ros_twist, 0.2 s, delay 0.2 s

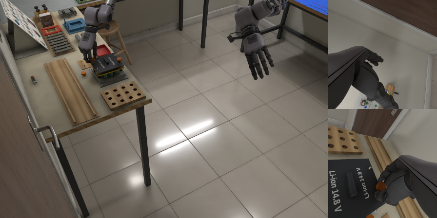R 306 -494 901, -1 1 -100, 100 -1 -1, 19, tips 15 30 124, 22 64 125, 5 65 125, -12 42 57, -27 39 52. L 480 332 1119, 34 53 -78, -92 2 -39, 96, tips 15 12 123, 26 -105 124, 5 -106 125, -16 -106 122, -40 -102 103. Base. Camera 1427 305 1778, -68 -25 -69, -32 95 -2

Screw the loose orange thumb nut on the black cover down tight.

right_twist: {linear: {x: 0.006, y: 0.001, z: 0.001}, angular: {x: 0.00, y: 0.00, z: -1.73}}
right_gripper: {position: 0.005}
right_thumb: {thumb_x: 0.000, thumb_y: 0.000, thumb_z: 0.000}
right_index: {index_x: 0.000, index_y: 0.000, index_z: 0.000}
right_middle: {middle_x: 0.000, middle_y: 0.000, middle_z: 0.000}
right_ring: {ring_x: 0.000, ring_y: 0.000, ring_z: 0.000}
right_little: {little_x: 0.000, little_y: 0.000, little_z: 0.000}
left_twist: {linear: {x: 0.000, y: 0.000, z: 0.000}, angular: {x: 0.00, y: 0.00, z: 0.00}}
left_gripper: {position: 0.096}
left_thumb: {thumb_x: 0.000, thumb_y: 0.000, thumb_z: 0.000}
left_index: {index_x: 0.000, index_y: 0.000, index_z: 0.000}
left_middle: {middle_x: 0.000, middle_y: 0.000, middle_z: 0.000}
left_ring: {ring_x: 0.000, ring_y: 0.000, ring_z: 0.000}
left_little: {little_x: 0.000, little_y: 0.000, little_z: 0.000}
cmd_vel: {linear: {x: 0.000, y: 0.000}, angular: {z: 0.00}}
